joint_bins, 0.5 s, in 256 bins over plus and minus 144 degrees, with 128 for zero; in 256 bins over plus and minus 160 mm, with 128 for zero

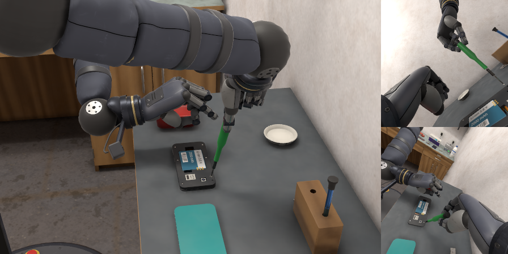R joints 69 40 -93 75 121 -56 -70, 522 -154 1025, -13 4 -99, 2 100 4, 1, tips 16 37 124, 16 62 125, 7 45 63, -10 43 56, -22 42 51. L joints 21 -2 -84 60 -76 -89 106, 490 -36 961, 83 26 -49, -51 2 -86, 0, tips 21 -44 81, 17 -48 124, 6 -44 74, -10 -40 66, -23 -38 60. Torso joints 919. Base. Camera 509 -868 1489, -6 83 -56, 100 7 -1

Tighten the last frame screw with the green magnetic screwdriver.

127 123 129 116 133 122 133 0 128 128 128 128 128 128 128 128 128 128 128 128 128 128 128 128 128 128 128 128 128 128 0 128 128 128 128 128 128 128 128 128 128 128 128 128 128 128 128 128 128 128
